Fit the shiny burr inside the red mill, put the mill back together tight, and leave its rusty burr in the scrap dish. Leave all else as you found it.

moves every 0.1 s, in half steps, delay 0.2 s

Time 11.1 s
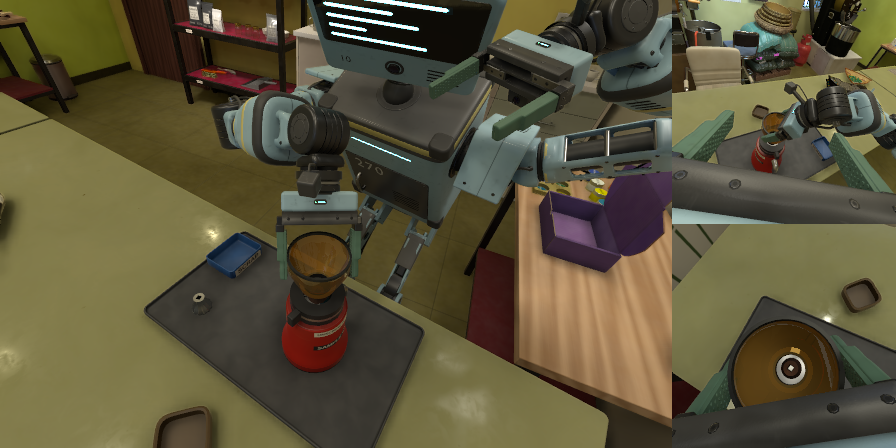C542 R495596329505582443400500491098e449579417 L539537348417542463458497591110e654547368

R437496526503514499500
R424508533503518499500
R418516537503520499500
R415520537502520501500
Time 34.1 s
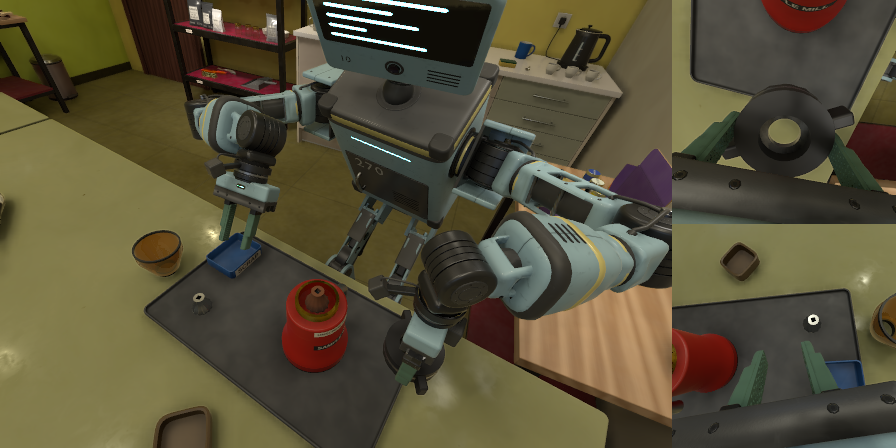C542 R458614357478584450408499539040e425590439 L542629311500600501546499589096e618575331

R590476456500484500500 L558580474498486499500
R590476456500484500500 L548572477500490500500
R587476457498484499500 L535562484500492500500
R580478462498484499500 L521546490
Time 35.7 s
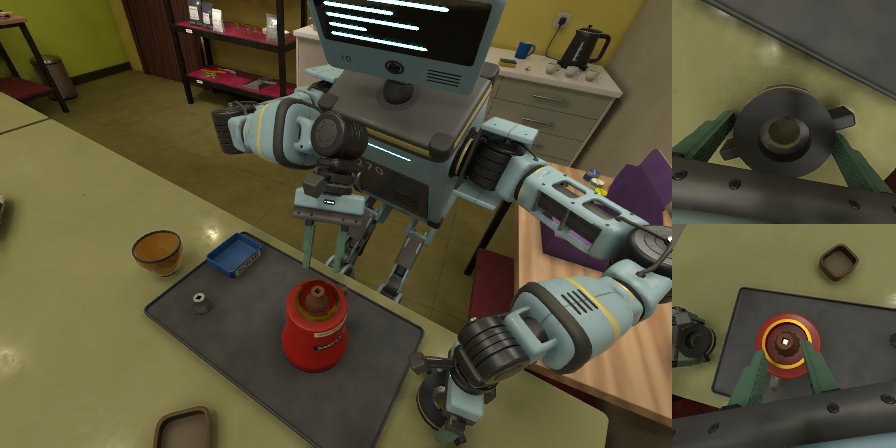C542 R496606337491584447401500516040e449584416 L559656303500600500533500594109e629586333

R498530481 L497468501502500501500
R499526484e504506497 L486448506504502506500e503480504
R497522487e504504497 L474436511509502514500e502478505
R498514490 L453438521514504525500
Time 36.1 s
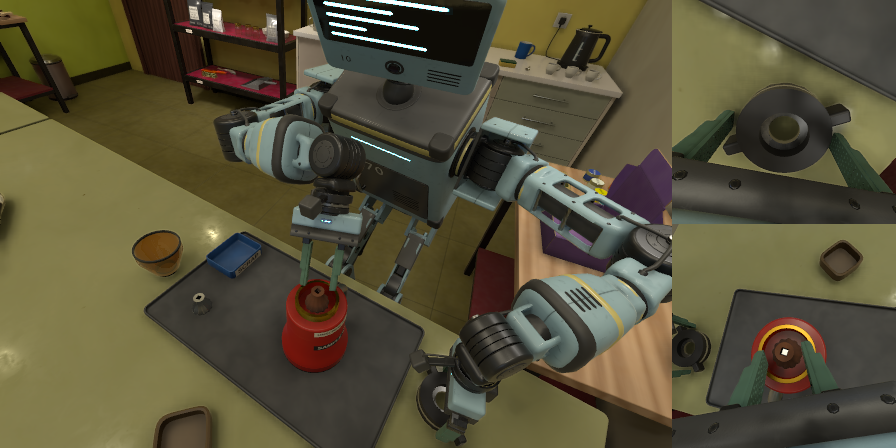C542 R496613333491584447402500518040e450587415 L558652304499600501533500594109e629584333

R499510493500500500460 L436446528518506534500
L426454534522508541500
L421454536524508546500
L419452535524506546500
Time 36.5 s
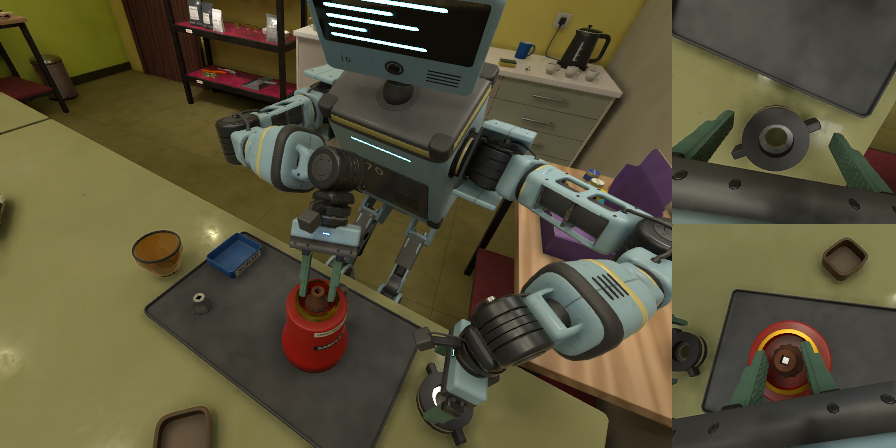C542 R495616331491584447402500518024e450588415 L547639309479597512538496593109e629583333

L419452535523506548482e494508495
L418452537523506548500
L421450536521506547500
L422452534521506547500
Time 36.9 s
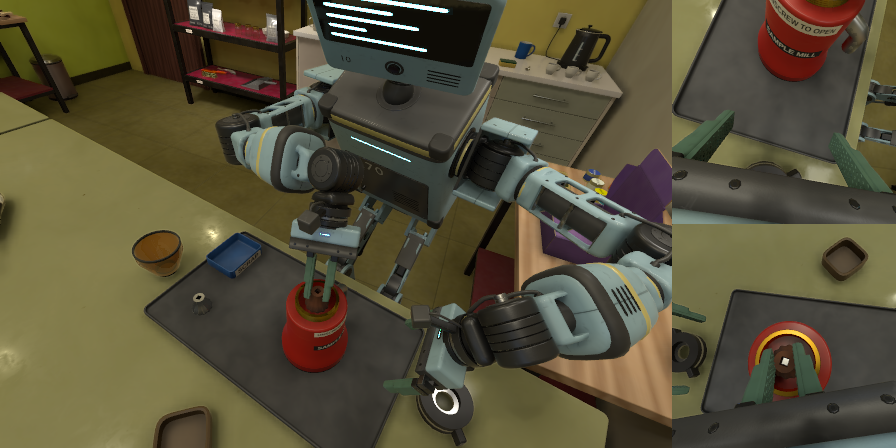C542 R495616331491584447402500518021e450588415 L530629317449581530544495589098e628585333

L424450533520504549500
L433454531518502543500
L444460525515502537500
L460472517510502525500
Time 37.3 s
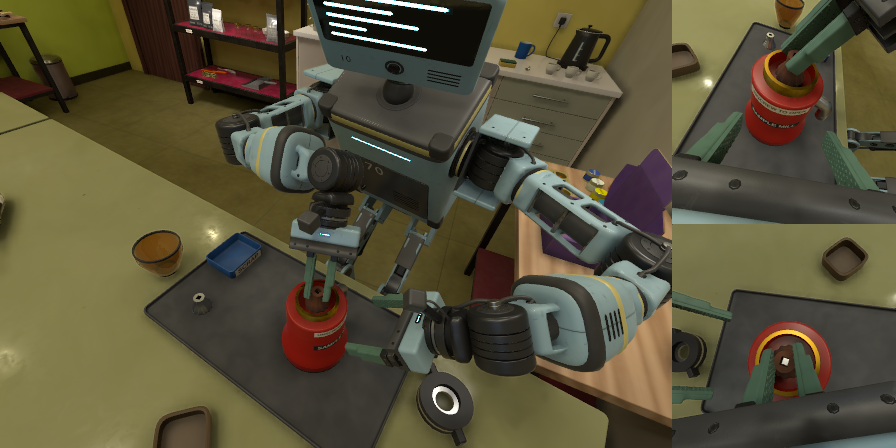C542 R495616331491584447402500518021e450588415 L514618324427554543549497587091e624591331

L478484509506500514500
L490492506503500508500
hold
hold
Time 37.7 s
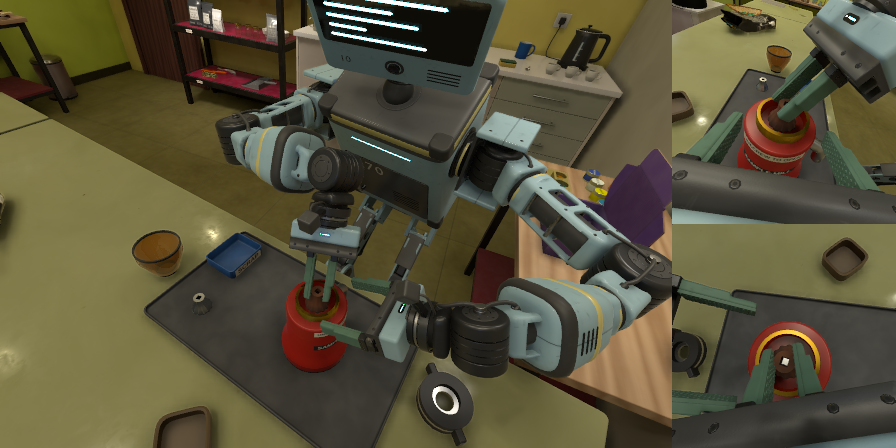C542 R495616331491584447402500518021e450588415 L506613327420538547550500586091e622594330

hold
L496504503
L487508507e488496496
L477512515e485494494
L468516519500500500493e479502493
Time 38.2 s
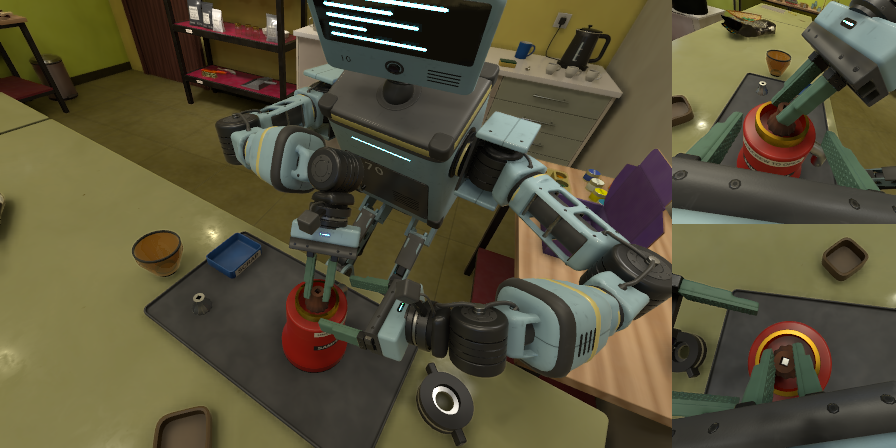C542 R495616331491584447402500518021e450588415 L505613328420537547551500586091e621594330

L466522523
L467524521
L477530513
L490532506
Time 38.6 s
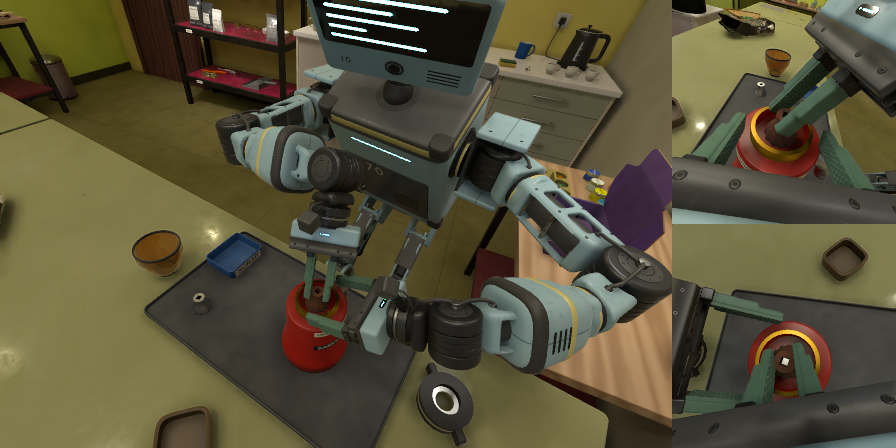C542 R495616331491584447402500518021e450588415 L498617332420537547551500586084e616595329

R500496500 L497524501
R500494500 L499528502
R500486500 L502530501
R500480500
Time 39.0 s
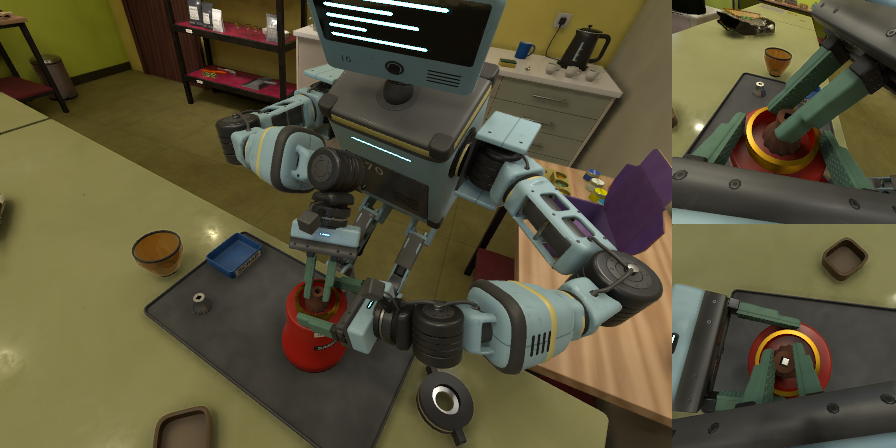C542 R495616331491584447402500518021e450588415 L496620334419536547550500586084e614598328

R500478500
R500482500
R499482502
hold
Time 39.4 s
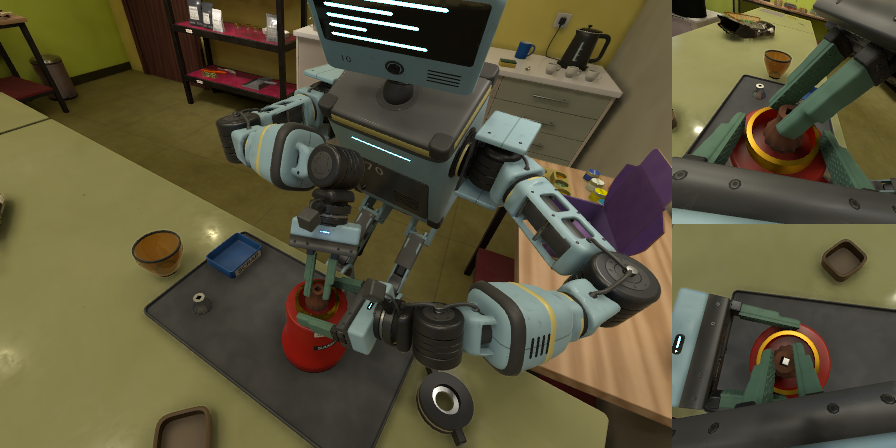C542 R495614331491584447402500518021e450587414 L496620334419534547550500586084e615598329

hold
hold
R500490500
R500484500
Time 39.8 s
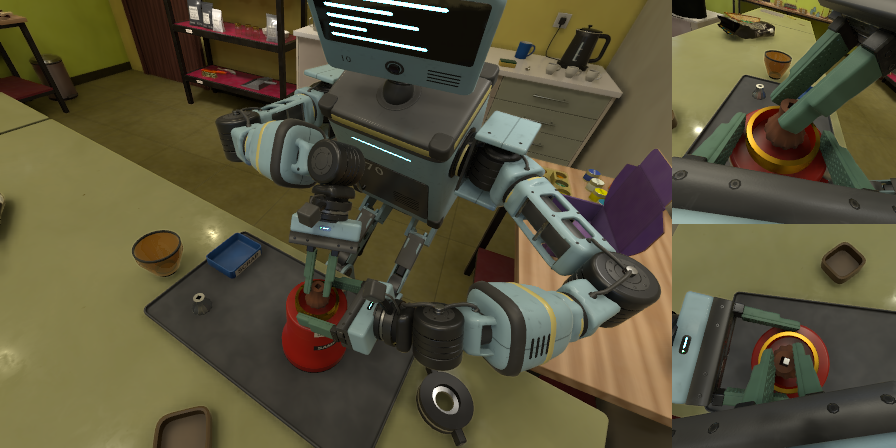C542 R495613331491584447402500518021e450586415 L496620334419534547550500586084e615598329

R500472500
R499464502
R499456502
R498456504 L502528501
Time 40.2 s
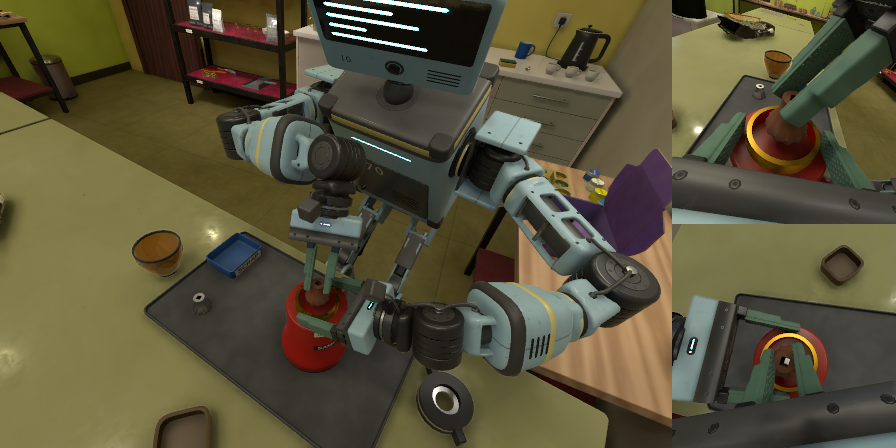C542 R495609331491584447402500518021e451584414 L496620334419534547550500586084e615598329

R489482508502502501500 L504520497
R475494518502504501500 L507510495
R457510539500508500500 L513488493496500494500
R443524558500510500500 L519468489500498491525
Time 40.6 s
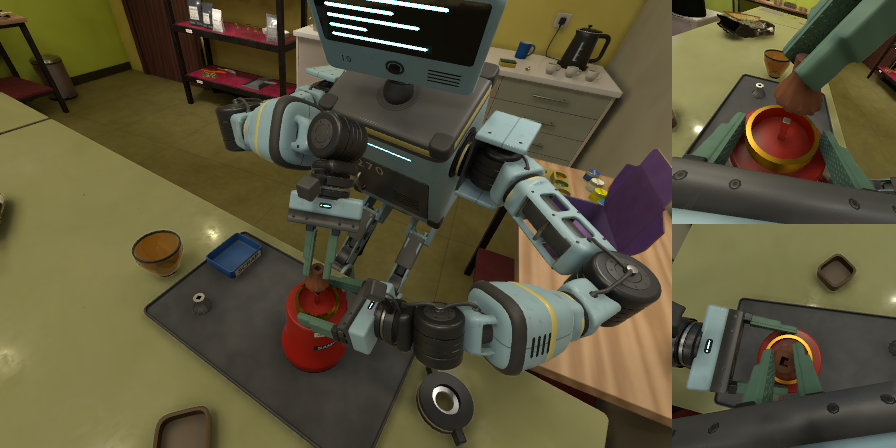C542 R493602333490584447402500519021e449581416 L497620333419535547551500586084e615598329

R436536568503510499500 L529462483506494483500
R435538570503510499500 L541478481512488472500
R435542570500512500500 L554504474518480457500e523450507
R432544571500512500500 L565526470524472445500
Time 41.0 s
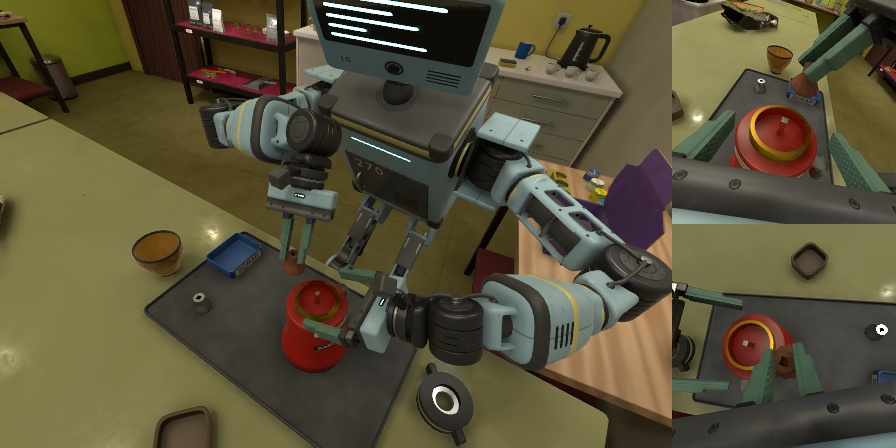C542 R480609347486584448404500526021e436586426 L503614330422543545546490588109e619592329

R432544571503512499500 L568540468525466439500
R433548569503510499500 L571548467526460437500
R435548570500510500500 L572546465522454439500
R435550570500512500500 L574546466518450439500
